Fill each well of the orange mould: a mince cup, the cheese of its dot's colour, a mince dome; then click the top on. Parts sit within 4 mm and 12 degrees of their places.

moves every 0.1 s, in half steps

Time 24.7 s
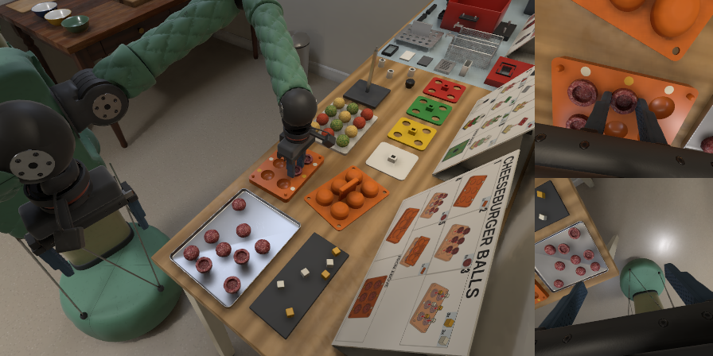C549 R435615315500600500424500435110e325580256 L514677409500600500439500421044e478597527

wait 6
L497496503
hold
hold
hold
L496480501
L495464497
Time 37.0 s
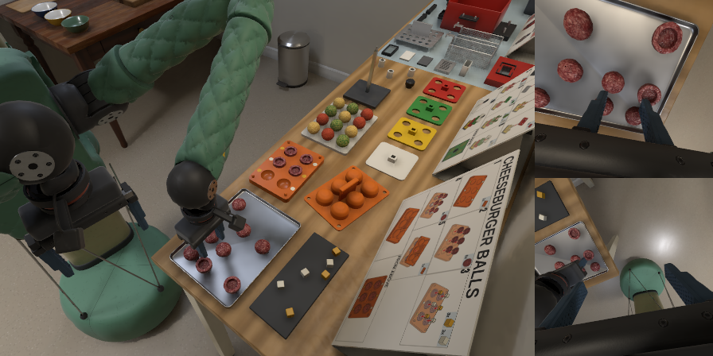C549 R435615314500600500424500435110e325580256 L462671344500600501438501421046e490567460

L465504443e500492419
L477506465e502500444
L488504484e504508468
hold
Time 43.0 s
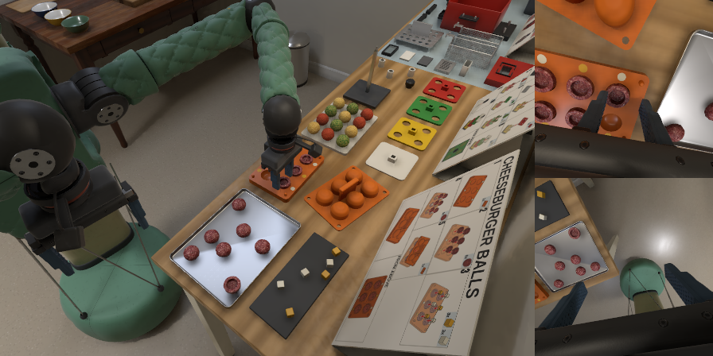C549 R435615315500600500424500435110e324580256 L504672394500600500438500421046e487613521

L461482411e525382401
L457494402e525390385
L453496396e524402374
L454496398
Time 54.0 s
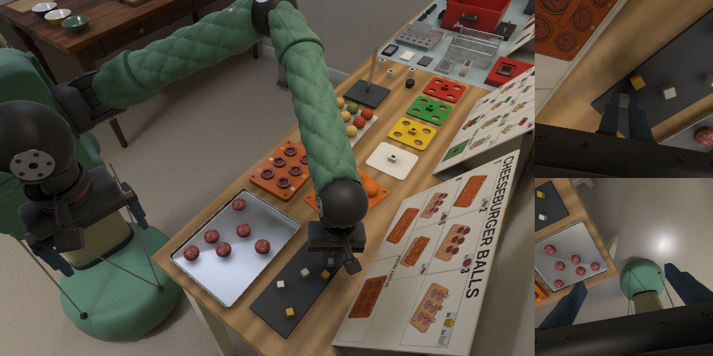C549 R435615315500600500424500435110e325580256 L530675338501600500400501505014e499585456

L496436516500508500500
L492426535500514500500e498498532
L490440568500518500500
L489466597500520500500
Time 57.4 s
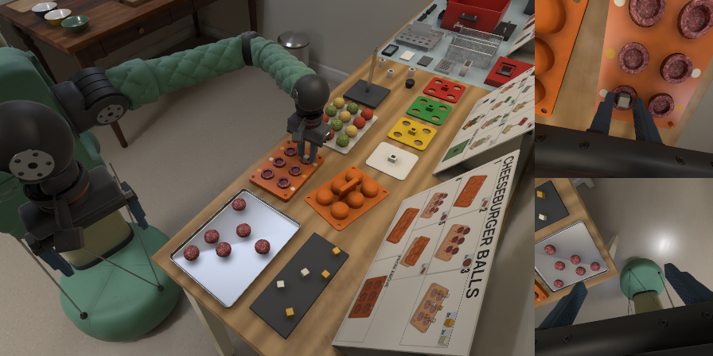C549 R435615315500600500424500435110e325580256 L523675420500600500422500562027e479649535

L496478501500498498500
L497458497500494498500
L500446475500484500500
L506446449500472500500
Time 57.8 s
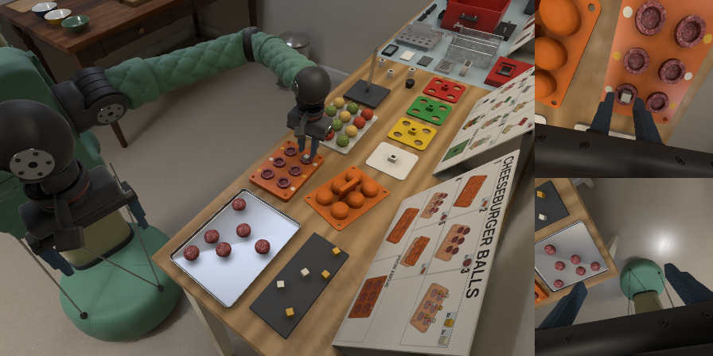C549 R435615315500600500424500435110e324580256 L524666415500600500415500553027e483638531

L510460423500464500500
L513480410500460500500e539360433
L513494404500460500500e539374418
L513498402500460500500e537384408
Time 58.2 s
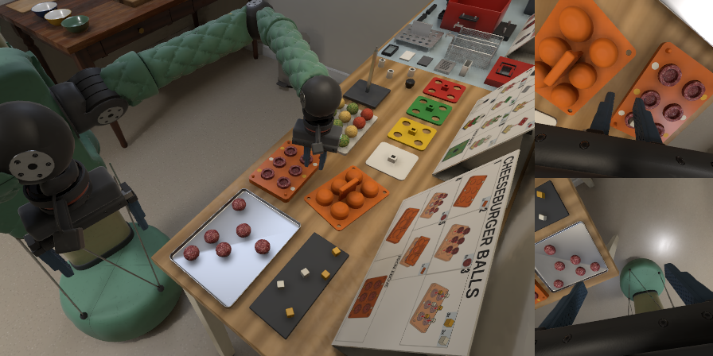C549 R435615315500600500424500435110e325580256 L526664398500600501405500531027e488618521

L513496402498460500500
L513496402498460499500
L513496402498460499500
L514496400500458498500
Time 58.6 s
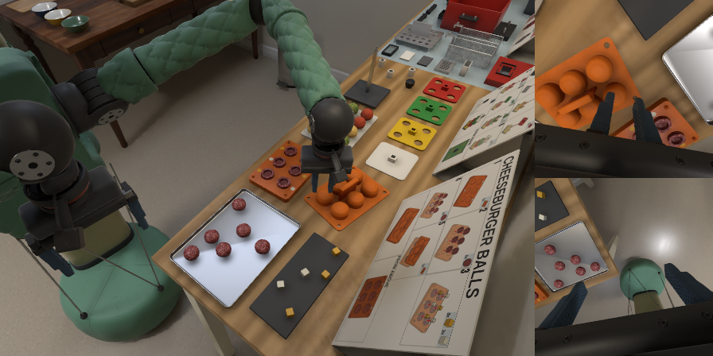C549 R435615315500600500424500435110e325580256 L529664378500600500400500502027e493598502

L515496402500460500500
L513496402498460500500
L513498404498460499500e517466388
L512502408498460499500
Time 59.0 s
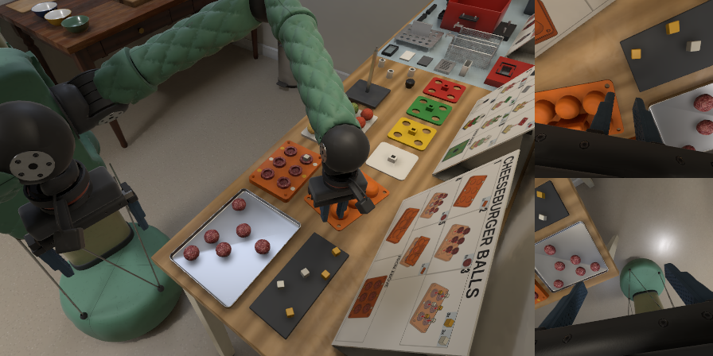C549 R435615315500600500424500435110e325580256 L532665357500600501404500473027e496586480

L512516417500462498500
L509528430500466498500
L503536456500474500500
L500530482498482500500
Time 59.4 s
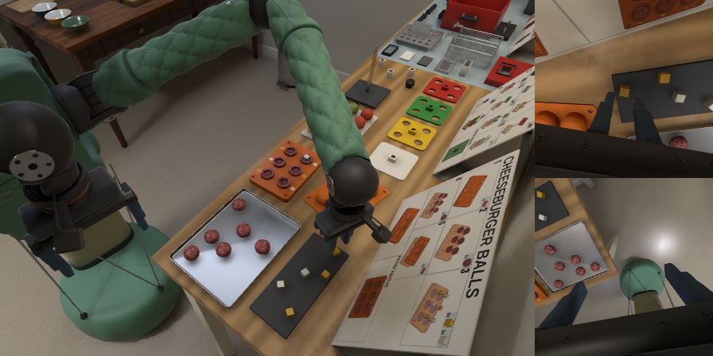C549 R435615314500600500424500435110e325580256 L534671345500600501412500453027e498582463

L500518498
hold
hold
hold
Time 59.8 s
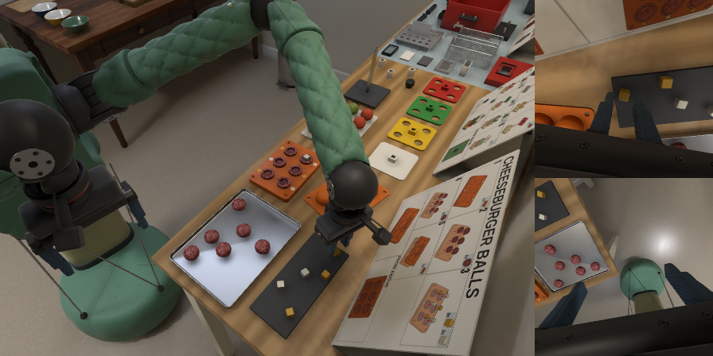C549 R435615315500600500424500435110e325579256 L534673345500600500413500451027e498583462

L496504499
L496512501
L497518503
L499516502
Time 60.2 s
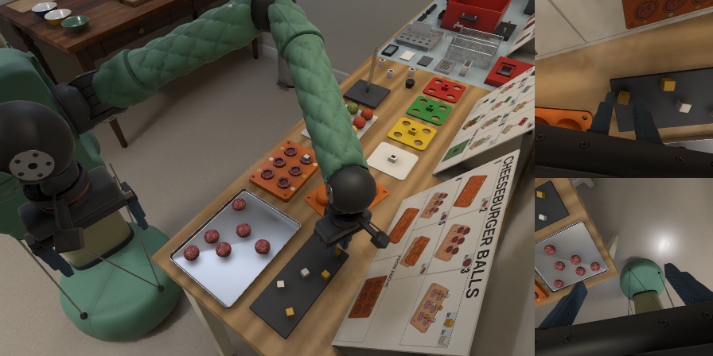C549 R435615315500600500424500435110e325580256 L534676345500600500413500451027e498584462

L498510500
hold
L496498501
L496498501500500500485
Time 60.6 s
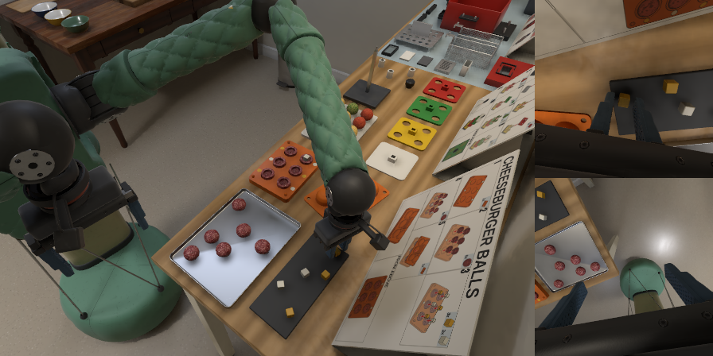C549 R435615315500600500424500435110e325580256 L534677345500600500413500451027e499585462

hold
L498496500
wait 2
L498496500500500498497
hold
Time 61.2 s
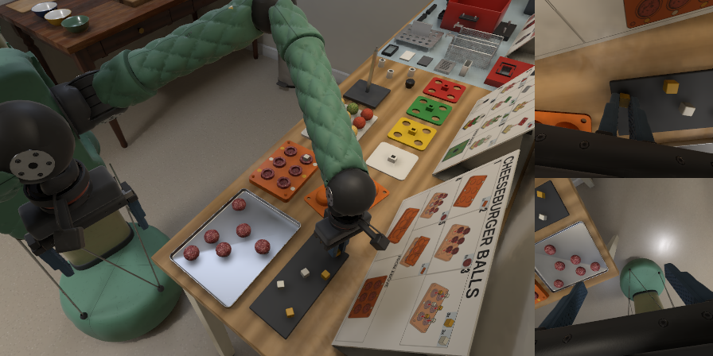C549 R435615315500600500424500435110e325580256 L534677345500600500413500451014e499585462

L496496501
hold
L496492501
L498480500
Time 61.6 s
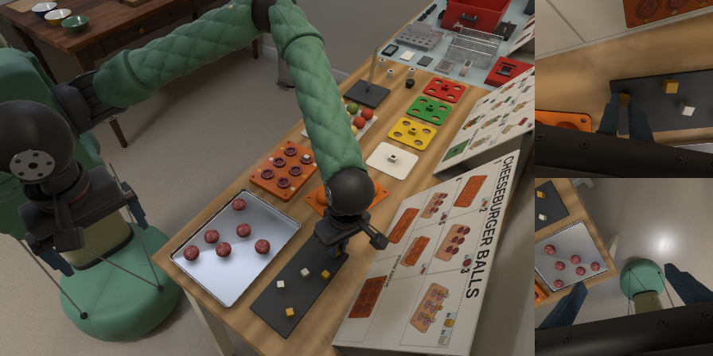C549 R435615315500600500424500435110e325580256 L534677345501600500413500451014e499584462

L497462503
L495442512500496500500
L490430525500492500500
L481438554500488500500
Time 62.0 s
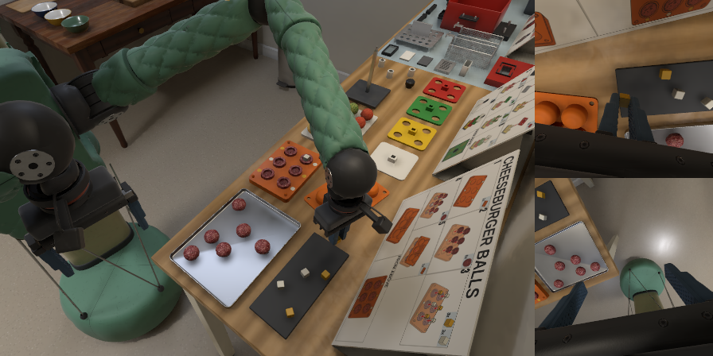C549 R435615315500600500424500435110e325580256 L533666348501600500415500448014e497581466

L473460583500488500500
L471480600500488500500e492526591
L470490604500488502500e492538593
L468498605502488501500e489544596
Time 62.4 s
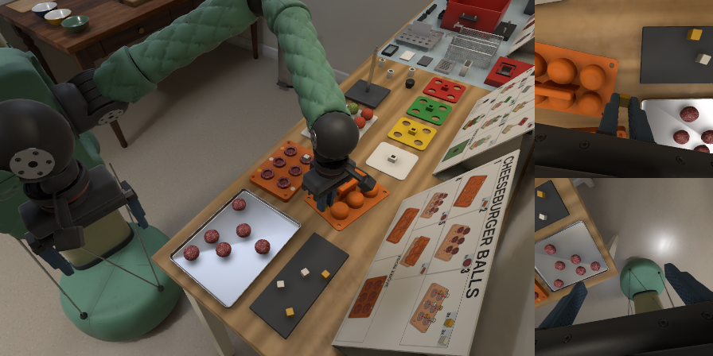C549 R435615315500600500424500435110e325579256 L528662369500600499420500441014e494585487

L468498603502488500500
L467498605502486500500
L467496605500486500500
L469496607502488501500
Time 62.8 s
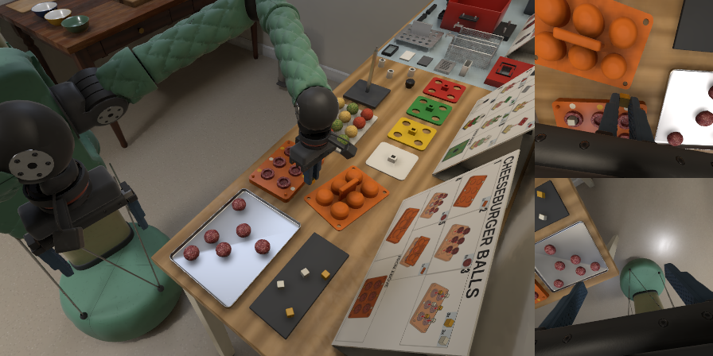C549 R435615315500600500424500435110e325580256 L522662390501600499425500433014e489598510

L469498605502488501500e479614590
L471498598502488501500
L471498592502488500500
L472498587502490500500
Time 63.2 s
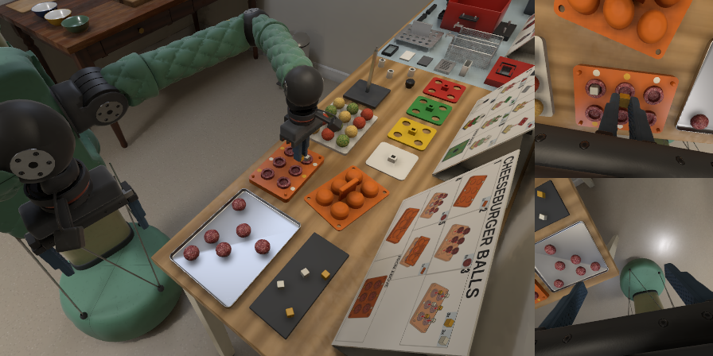C549 R435615315500600500424500435110e325580256 L517662410501600500431500427014e484627528

L472500587502490501500e472646538
L474508585502490501500e464620538
L478524576502490500500e461594533
L483534556502492500500e464562530
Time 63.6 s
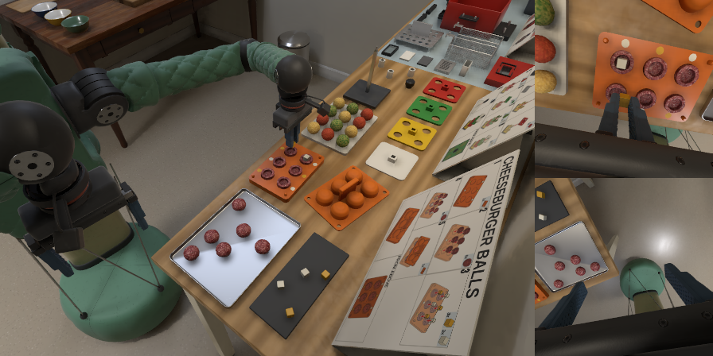C549 R435615315500600500424500435110e324580256 L512666426501600499436500423014e477656536

L489532532502494500500e476526520
L495524514502496501500
L497512503
L498502500
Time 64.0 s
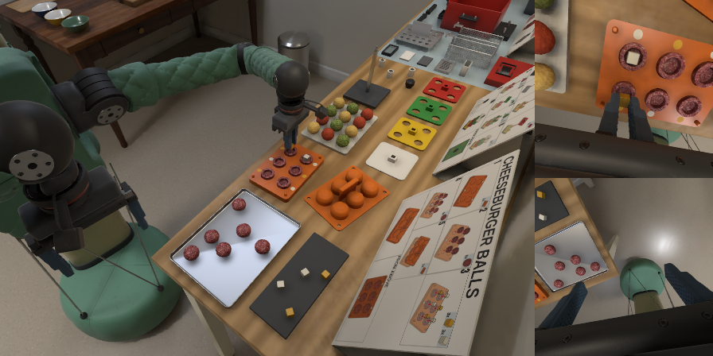C549 R435615315500600500424500435110e325580256 L512671428500600500438500421014e473661539

hold
hold
L498502500
L498510500
L498516500
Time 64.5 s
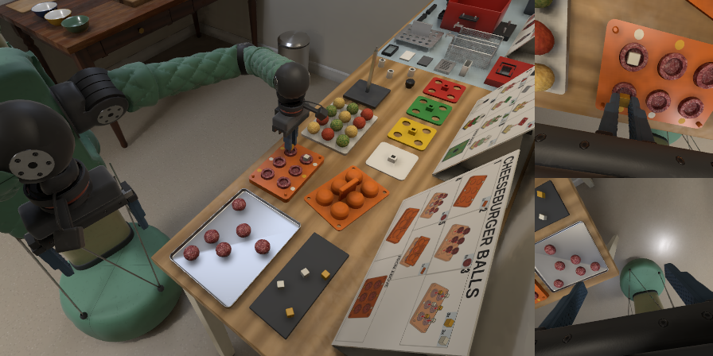C549 R435615315500600500424500435110e325580256 L512672429500600500438500421014e473662540

L498516500
L496510501
L496502501500500498513
hold
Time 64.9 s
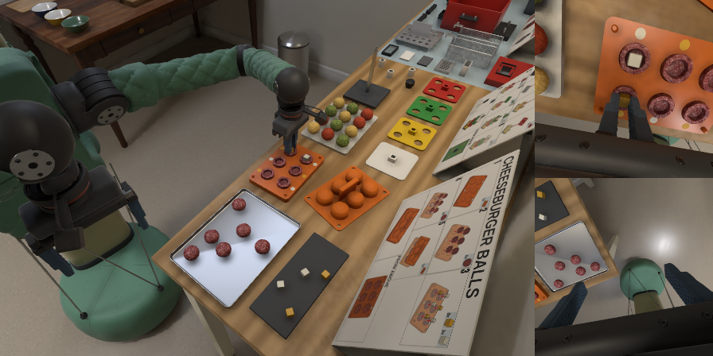C549 R435615315500600500424500435110e325580256 L512675429500600500438500421020e472663540

hold
hold
L498498500
hold
hold
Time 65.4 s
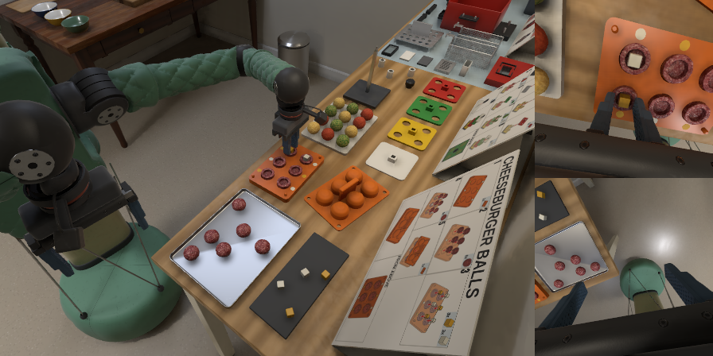C549 R435615315500600500424500435110e325580256 L512675429501600500438500421027e472663540

hold
L496480501
L499464494
L502462467
L508474432500502500500
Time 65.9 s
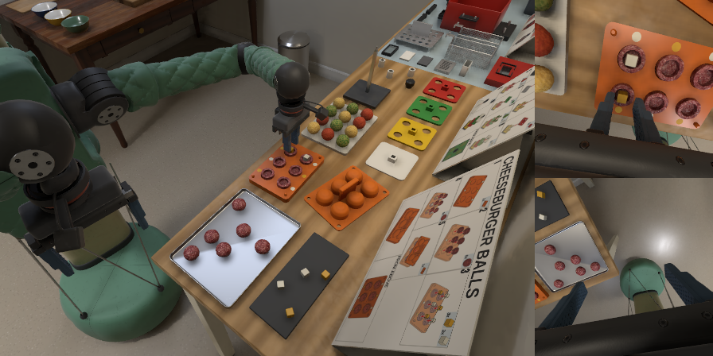C549 R435615315500600500424500435110e324580256 L512671426501600500438500421027e475658538

L512484406500504500500
L513492398500504500500
L514496391500506500500
L514496393e548350412
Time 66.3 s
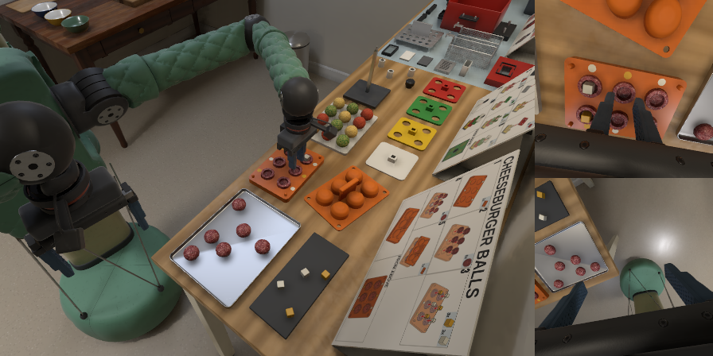C549 R435615314500600500424500435110e325580256 L515669406500600501436501423027e485628527

L516494391498504499500e543362401
L514496389498506499500e540380389
L514496389498506499500
L514496389
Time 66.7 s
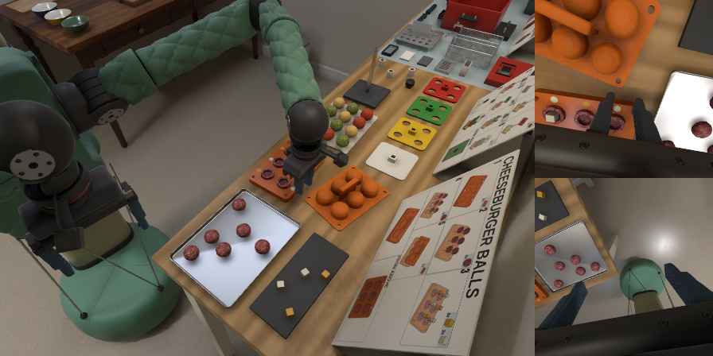C549 R435615315500600500424500435110e325580256 L518669383500600501433501426027e493603507

L516496389498504500500
L514496391498506500500
L514496389498506499500e524456372
L514496391498506499500e520470375
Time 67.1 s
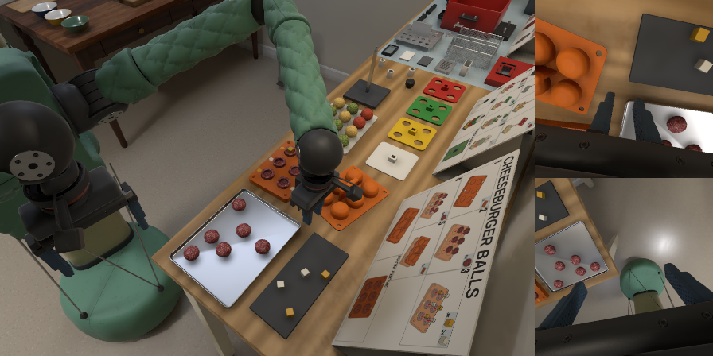C549 R435615314500600500424500435110e325580256 L522669361500600501431501428027e497589483

L514498389e517476372
L514498393498504499500e514484375
L511500404498504499500
L510504417500504498500
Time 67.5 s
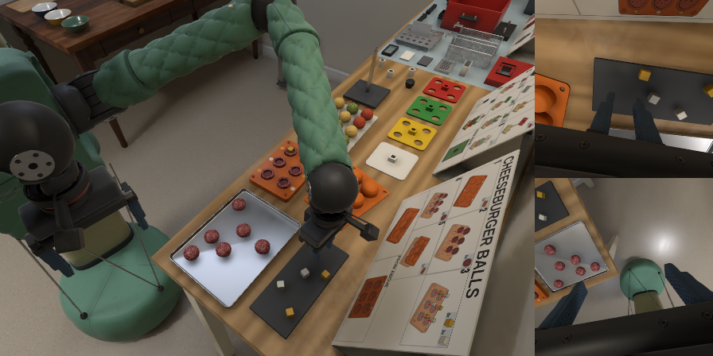C549 R435615314500600500424500435110e325579256 L525670339500600500429500430027e499584460

L507510445
L502514468498502500500
L500510492498502500500
hold
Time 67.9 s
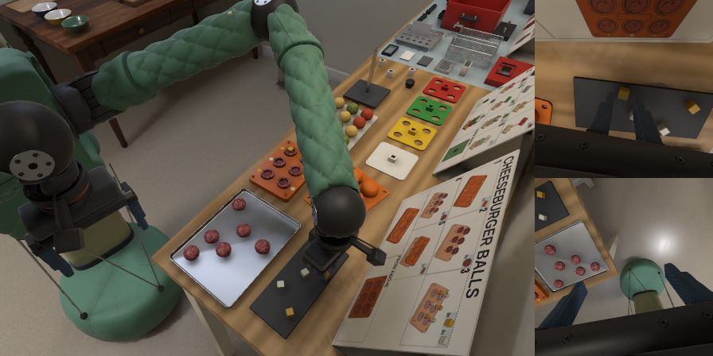C549 R435615315500600500424500435110e325579256 L526673331500600500427500431027e499585451

L498496500
hold
L498498499
L498504499500502500500
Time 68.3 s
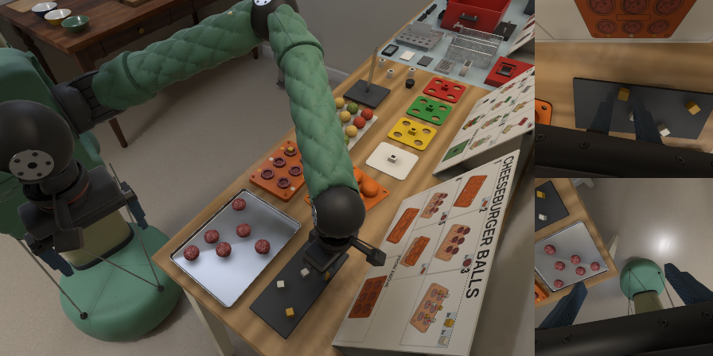C549 R435615315500600500424500435110e325579256 L526673330500600500427500431027e499585451

L498512500500506500500
L498516500
L498516500
L498512500500502500500
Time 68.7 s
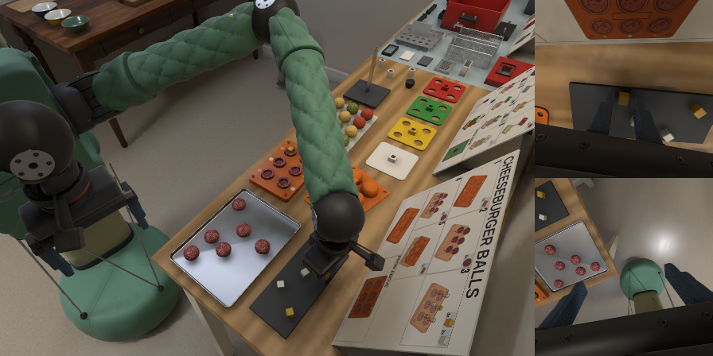C549 R435615315500600500424500435110e325579256 L526676330500600500426500433027e500586450

hold
hold
L496496501
L496496501500500498485
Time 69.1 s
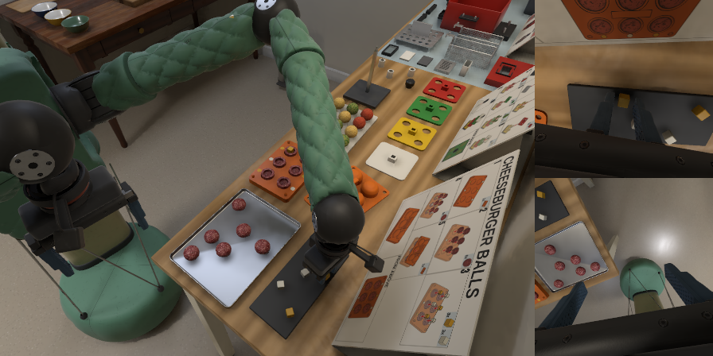C549 R435615315500600500424500435110e325579256 L526677330500600500425500434027e500586450

hold
L498496500
hold
hold
hold
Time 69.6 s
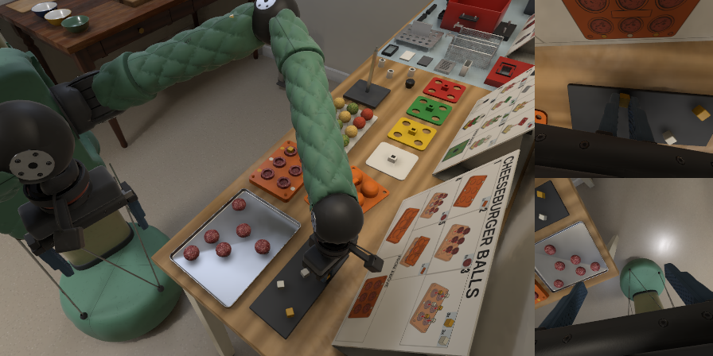C549 R435615315500600500424500435110e325579256 L526677330500600500425500434014e500586450

L498478500500500500497
L497460505
L491448529500496500500
L486450561500494500500
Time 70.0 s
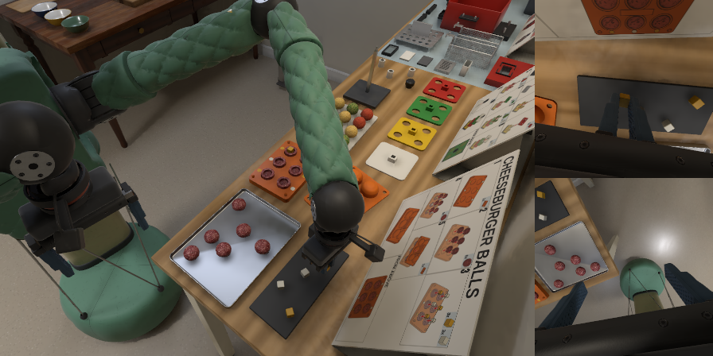C549 R435615314500600500424500435110e325579256 L526670334500600500426500433014e499584454

L484464591500494500500e498510581
L481482606500494500500e499524593
L479496614500492500500e496534600
L479498614502492500500
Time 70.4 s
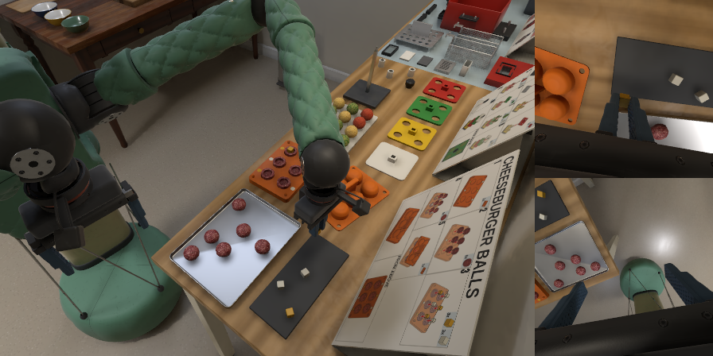C549 R435615315500600500424500435110e325579256 L523667356501600499429500429014e498587476

L478498617502492501500
L477496615502492501500
L479496613500494500500
L478496617500492500500e478580609
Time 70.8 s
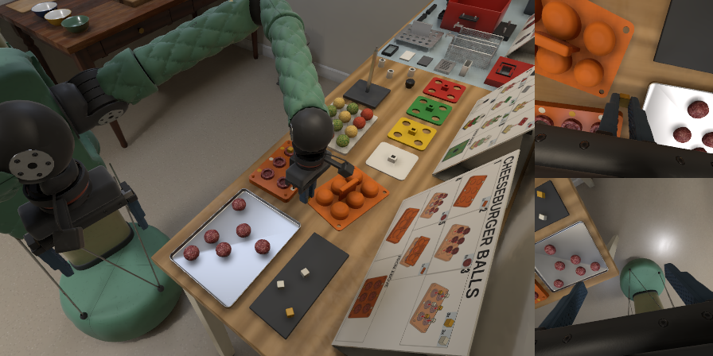C549 R435615315500600500424500435110e325580256 L519667380501600499433500426014e494598501

L478496619502492501500e475596605
L480498616502492501500
L483502603502494500500
L483504587502494500500
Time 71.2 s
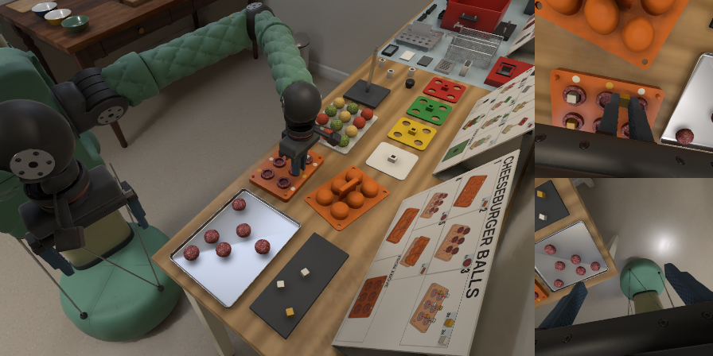C549 R435615315500600500424500435110e325580256 L515668402501600499437500422014e487621523

L487512563
L490516535502498501500
L496510516
hold
